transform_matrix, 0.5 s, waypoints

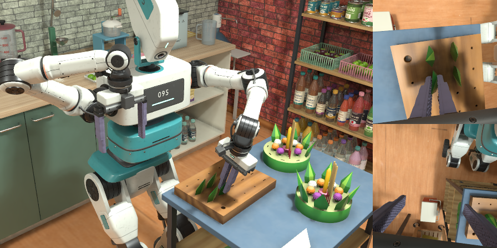R 303 -277 1107, 0 0 -100, 0 100 0, 128. L 467 5 904, -26 -2 -97, -96 -7 26, 12. Base. Camera 1262 -897 1752, -66 60 -46, 66 75 3
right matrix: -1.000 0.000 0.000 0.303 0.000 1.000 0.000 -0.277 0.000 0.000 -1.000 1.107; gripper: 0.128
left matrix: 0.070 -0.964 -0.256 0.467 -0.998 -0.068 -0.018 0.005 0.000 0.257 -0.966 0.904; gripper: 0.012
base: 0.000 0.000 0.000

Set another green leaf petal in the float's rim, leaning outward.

left matrix: 0.070 -0.965 -0.254 0.467 -0.998 -0.067 -0.018 0.007 0.000 0.255 -0.967 0.942; gripper: 0.000
